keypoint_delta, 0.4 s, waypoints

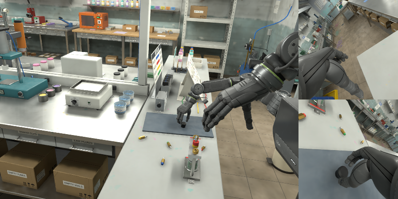R 234 673 1208, 0 100 0, -78 0 -62, 40, tips 13 13 105, 20 66 106, 5 65 106, -9 34 55, -18 33 50. L 191 263 467, 0 100 0, 100 0 -3, 81, tips 13 10 103, 18 -89 104, 3 -90 105, -11 -90 102, -24 -88 86. Base. Camera 719, 2 41 91, 100 -5 0

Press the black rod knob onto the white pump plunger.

R500510500496500497503501503t500503500i500496500m500497500r500500500l500500500 L500500500 B500500500
